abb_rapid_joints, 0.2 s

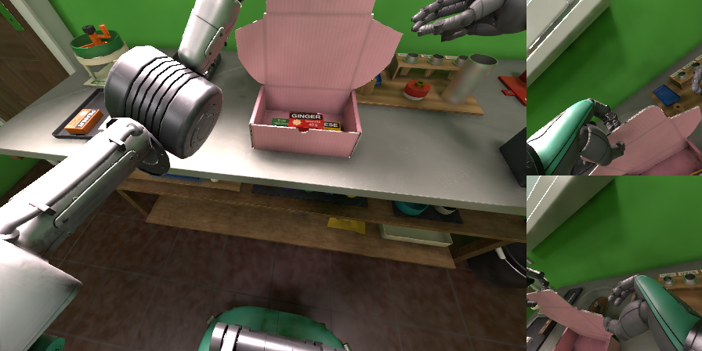R joints 76 50 -41 77 108 -55 32, 674 -198 207, -1 91 -42, 100 0 -1, 26, tips 15 26 125, 23 67 125, 6 68 125, -10 40 66, -22 39 60. L joints 94 -10 -25 66 7 -103 27, 666 0 280, 14 1 -99, -99 0 -14, 26, tips 15 -26 124, 24 -67 125, 6 -67 125, -10 -40 66, -21 -39 59. Torso joints 169. Base. Head 10 41. Camera 177 15 362, 58 13 -80, 17 -98 -4
T_ROB_R: MoveAbsJ [75.9,49.9,-40.8,76.5,108.4,-54.6,32.4], vmax, fine, tool0;
T_ROB_R: g_MoveTo 26.3;
T_ROB_R: Set_thumb [15.2,26.1,124.5];
T_ROB_R: Set_index [23.3,67.2,125.2];
T_ROB_R: Set_middle [6.0,67.6,125.2];
T_ROB_R: Set_ring [-10.0,40.1,66.3];
T_ROB_R: Set_little [-21.6,39.1,59.5];
T_ROB_L: MoveAbsJ [94.0,-9.6,-24.9,66.2,7.2,-102.8,26.8], vmax, fine, tool0;
T_ROB_L: g_MoveTo 26.0;
T_ROB_L: Set_thumb [15.0,-26.5,124.1];
T_ROB_L: Set_index [23.7,-67.4,125.0];
T_ROB_L: Set_middle [6.4,-67.5,125.2];
T_ROB_L: Set_ring [-10.2,-40.3,66.0];
T_ROB_L: Set_little [-21.1,-39.1,59.3];
Set_torso [169.3];
Set_base [0.0,0.0,0.0];
Set_head [10.0,40.9];

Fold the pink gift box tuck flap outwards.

T_ROB_R: g_MoveTo 26.2;
T_ROB_R: Set_thumb [15.1,26.4,124.9];
T_ROB_R: Set_index [23.3,67.4,125.2];
T_ROB_R: Set_middle [5.9,67.8,125.2];
T_ROB_R: Set_ring [-10.1,40.0,66.8];
T_ROB_R: Set_little [-21.0,38.3,59.6];
T_ROB_L: MoveAbsJ [93.9,-9.4,-25.1,66.1,7.5,-102.8,27.0], vmax, fine, tool0;
T_ROB_L: g_MoveTo 26.3;
T_ROB_L: Set_thumb [14.9,-25.6,124.3];
T_ROB_L: Set_index [23.6,-67.5,125.0];
T_ROB_L: Set_middle [6.4,-67.7,125.3];
T_ROB_L: Set_ring [-10.3,-39.6,65.9];
T_ROB_L: Set_little [-20.7,-39.1,59.3];
Set_base [0.0,0.1,0.0];
